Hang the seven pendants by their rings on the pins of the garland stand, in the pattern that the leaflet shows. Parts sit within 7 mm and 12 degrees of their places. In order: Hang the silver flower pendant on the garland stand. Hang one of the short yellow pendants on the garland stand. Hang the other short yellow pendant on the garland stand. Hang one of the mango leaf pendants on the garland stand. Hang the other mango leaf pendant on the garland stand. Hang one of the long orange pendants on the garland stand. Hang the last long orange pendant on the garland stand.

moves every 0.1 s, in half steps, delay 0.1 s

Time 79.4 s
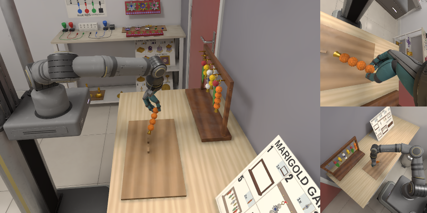C533 R493641469543590495431537562019t512524604i518557606m503555604e426572421

R571462623534530460500
R572462624535528461500
R572464624535526461500
R572464624537526463500
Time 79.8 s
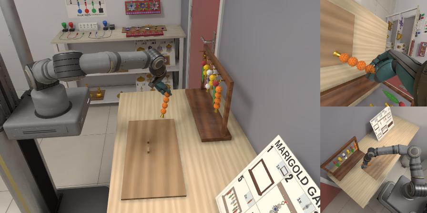C533 R506634491562578502452536580019t512524604i518557606m503555604e429572424

R572464624537524463500t503514496i499487496
R572464624537524463500
R571464623535522464500
R569466621535522467500
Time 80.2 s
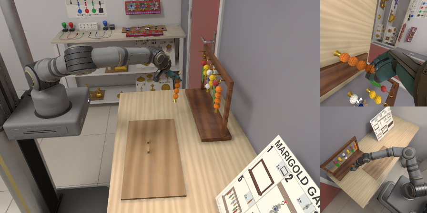C533 R519627512578562506472526593019t513524604i518557605m503554604e435571433

R566468617535520470500
R562468609534516472500
R559464599533514474500
R553466585530514476500
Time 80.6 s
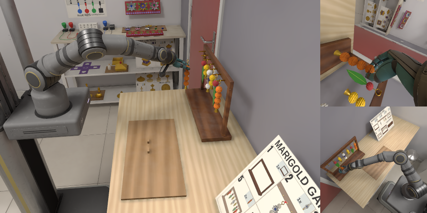C533 R531622532588547508486510599019t513524604i518557605m503554604e440565452

R546468570524512478500
R536476551519510482500
R524486530514506489500
R513494513508504494500
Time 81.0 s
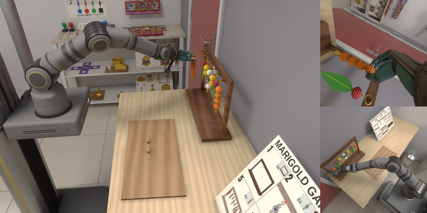C533 R539617544593536507493496600019t513524604i518557605m503554604e441564471

hold
R503500500
hold
hold
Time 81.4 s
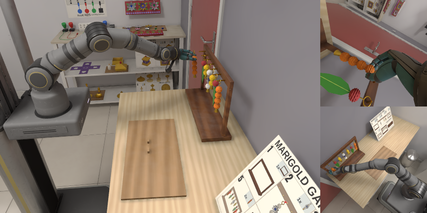C533 R540616546594534507494494600019t513524604i518557605m503554604e442565473

R510496500499500508500
R522494498498500514500
R533492496498500514500
R539496497m501499500
